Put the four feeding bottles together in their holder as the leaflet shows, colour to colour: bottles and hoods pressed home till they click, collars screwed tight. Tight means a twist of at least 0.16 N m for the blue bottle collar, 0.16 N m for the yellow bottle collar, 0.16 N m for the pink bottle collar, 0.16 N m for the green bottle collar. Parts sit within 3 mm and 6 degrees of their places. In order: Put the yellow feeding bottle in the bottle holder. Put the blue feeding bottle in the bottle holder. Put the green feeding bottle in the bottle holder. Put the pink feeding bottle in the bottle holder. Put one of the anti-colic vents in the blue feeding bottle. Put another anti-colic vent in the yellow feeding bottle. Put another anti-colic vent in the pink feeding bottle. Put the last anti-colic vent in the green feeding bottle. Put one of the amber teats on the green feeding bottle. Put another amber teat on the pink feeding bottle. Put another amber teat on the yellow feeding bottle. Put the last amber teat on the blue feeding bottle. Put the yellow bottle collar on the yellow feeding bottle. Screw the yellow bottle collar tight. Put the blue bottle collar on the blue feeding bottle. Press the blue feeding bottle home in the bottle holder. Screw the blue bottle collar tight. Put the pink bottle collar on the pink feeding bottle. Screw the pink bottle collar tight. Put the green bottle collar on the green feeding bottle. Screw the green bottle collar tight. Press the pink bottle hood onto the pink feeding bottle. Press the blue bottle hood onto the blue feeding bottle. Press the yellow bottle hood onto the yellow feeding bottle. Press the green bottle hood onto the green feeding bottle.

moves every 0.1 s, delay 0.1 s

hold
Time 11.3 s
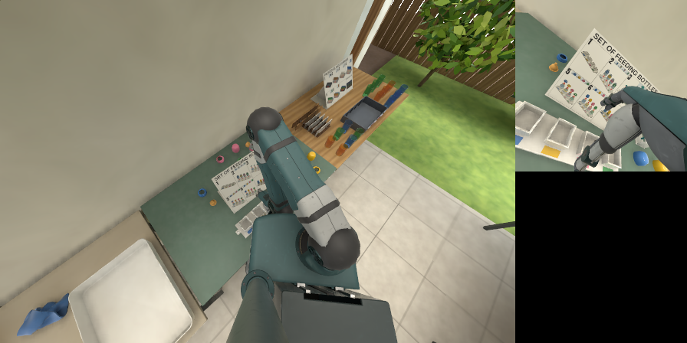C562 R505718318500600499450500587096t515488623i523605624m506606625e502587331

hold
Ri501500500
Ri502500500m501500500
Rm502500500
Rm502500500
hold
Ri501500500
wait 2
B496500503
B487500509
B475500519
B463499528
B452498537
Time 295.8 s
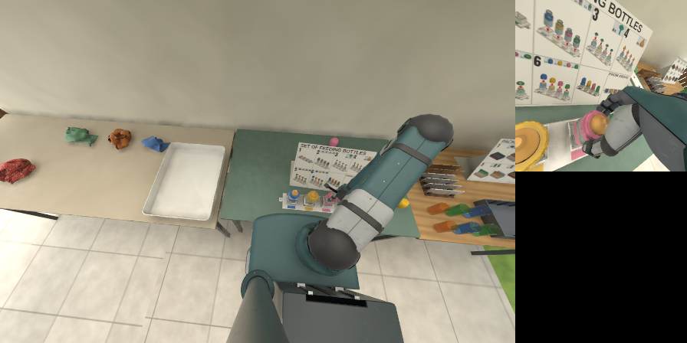C562 R601725331485598491571517568059t515510624i524584626m506584625e596580319

R493501502489449476500m500501500
R493501500493454474500
R493501499496461475500
R495501499498477484500
hold
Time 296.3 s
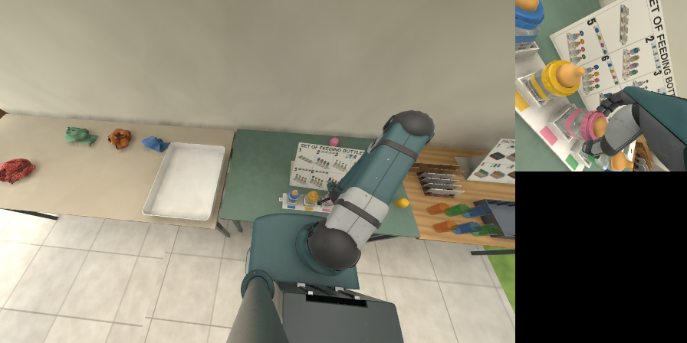C562 R600725331543589484501517598059t515510624i524584626m506584625e591585325

R500500499500499499500m500499500
hold
hold
R500501500t500505500i500496500m500495500
R501501501500503502500
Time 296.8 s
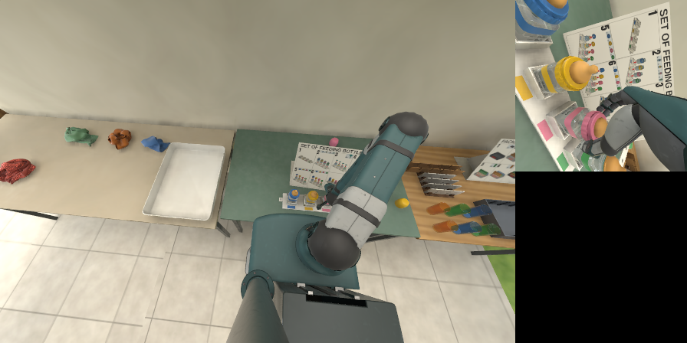C562 R600725331549586487495518598058t515510624i524584626m506584625e591586326

R503500501501515511500i500496500m500495500
R505499502503530521500t500499500i500500499m500495500
R506499501506542526500t501502500i500499500m500499500
R507499499509549526500t501503500
R506500497512552523500t501504500i500499500
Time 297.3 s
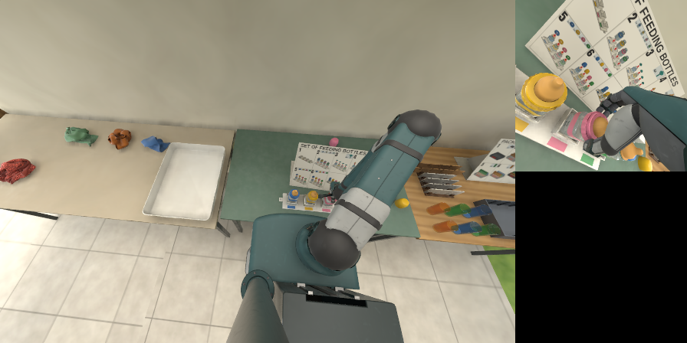C562 R600725331512597478536517592052t515513624i524581626m507580625e593581323

R505500496515553520500
R504501494519553517500i500498500m500497500
R502502492523551514500
R500502492526546510500
R499503492526538507500i500499500m500498500
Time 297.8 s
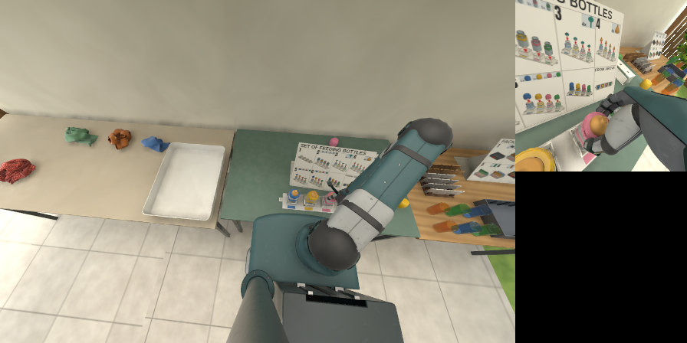C562 R601725331475594522593517532051t515514625i524580626m507581625e599583318

R498503495517522504500t500501500i500500499m500499500
R499502498505506501500t500499500i500501500m500501500
R500500502490486497500t500496500i500503500m500503500
R501498505478470495500i500504500
R500497507474458491500
